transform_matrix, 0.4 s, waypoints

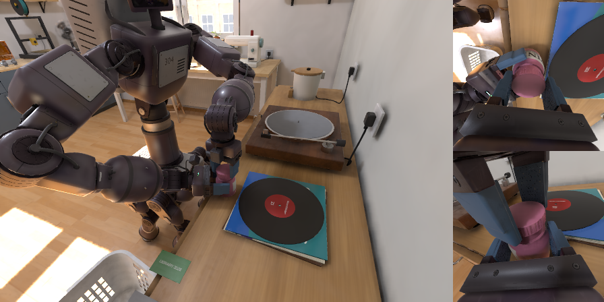R 518 -282 48, 90 42 -8, 42 -91 -1, 64. L 520 -281 97, 2 0 -100, 99 -14 2, 54. Camera 723 -738 507, -33 76 -57, 93 37 -4
right matrix: 0.074 0.419 0.905 0.518 0.023 -0.908 0.419 -0.282 0.997 -0.010 -0.077 0.048; gripper: 0.064
left matrix: 0.142 0.990 0.017 0.520 0.990 -0.142 0.002 -0.281 0.004 0.017 -1.000 0.097; gripper: 0.054

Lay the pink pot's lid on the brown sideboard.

right matrix: 0.070 0.416 0.907 0.518 0.024 -0.909 0.415 -0.281 0.997 -0.007 -0.074 0.047; gripper: 0.054
left matrix: 0.479 0.878 0.011 0.519 0.878 -0.479 -0.001 -0.255 0.005 0.010 -1.000 0.124; gripper: 0.044
